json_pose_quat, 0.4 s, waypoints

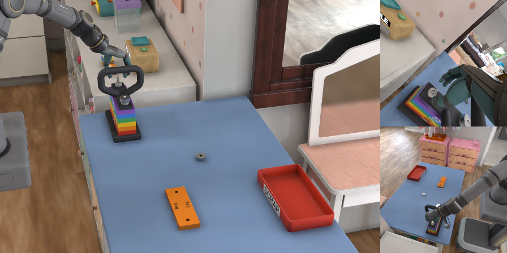R 480 333 165, 0 0 -100, 100 -1 0, 34, tips 13 16 105, 20 63 105, 6 62 105. Base. Camera 202 -1485 1081, 24 82 -52, 96 -27 2
{"arm": {"position": [0.480, 0.333, 0.165], "rotation": [0.000, 0.712, 0.702, -0.002], "gripper": 0.034, "thumb": [0.013, 0.016, 0.105], "index": [0.020, 0.063, 0.105], "middle": [0.006, 0.062, 0.105]}, "base": [0.000, 0.000, 0.000]}

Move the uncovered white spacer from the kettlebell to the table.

{"arm": {"position": [0.479, 0.334, 0.138], "rotation": [0.001, 0.712, 0.702, -0.001], "gripper": 0.029, "thumb": [0.012, 0.017, 0.104], "middle": [0.006, 0.059, 0.105]}}
